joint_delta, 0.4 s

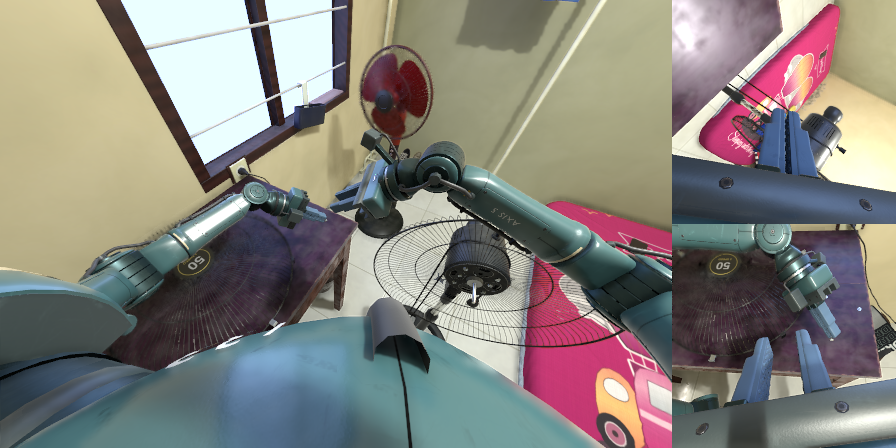R joints 61 25 -65 105 -106 57 -16, 454 79 1064, 17 76 -63, 99 -13 11, 24. L joints 36 36 -43 72 99 -51 -149, 565 156 882, 33 -76 -56, 36 -45 82, 2. Torso joints 469. Base. Head 11 49. Camera 106 16 1394, 65 13 -75, 20 -98 0

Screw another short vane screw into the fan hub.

R510358474305591507375500 L471534559473685353642498 B500500500 E500499
